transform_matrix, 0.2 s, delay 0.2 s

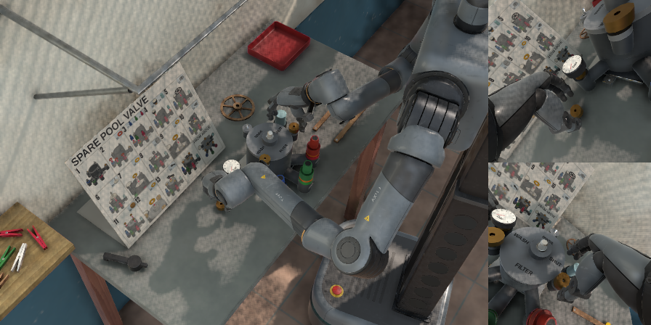R 412 14 135, 0 0 -100, 97 -26 0, 77, tips 11 0 123, 28 93 125, 6 93 125, -13 40 67. L 504 262 44, 0 -1 -100, -76 65 0, 49, tips 17 -14 123, 27 -79 125, 6 -79 125, -13 -41 66. Camera 126 1063 1407, 22 -55 -80, -93 -37 0
right matrix: 0.256 0.967 -0.003 0.412 0.967 -0.256 0.001 0.014 0.000 -0.003 -1.000 0.135; gripper: 0.077; thumb: 0.011 0.000 0.123; index: 0.028 0.093 0.125; middle: 0.006 0.093 0.125; ring: -0.013 0.040 0.067
left matrix: -0.645 -0.764 -0.002 0.504 -0.764 0.645 -0.005 0.262 0.006 -0.002 -1.000 0.044; gripper: 0.049; thumb: 0.017 -0.014 0.123; index: 0.027 -0.079 0.125; middle: 0.006 -0.079 0.125; ring: -0.013 -0.041 0.066

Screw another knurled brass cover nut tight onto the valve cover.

right matrix: 0.258 0.966 -0.004 0.413 0.966 -0.258 0.001 0.017 0.000 -0.004 -1.000 0.136; gripper: 0.073; thumb: 0.017 0.003 0.124; index: 0.028 0.092 0.125; middle: 0.006 0.090 0.125
left matrix: -0.644 -0.765 -0.003 0.505 -0.765 0.644 -0.005 0.262 0.006 -0.001 -1.000 0.044; index: 0.027 -0.080 0.125; middle: 0.006 -0.080 0.124; ring: -0.013 -0.041 0.065
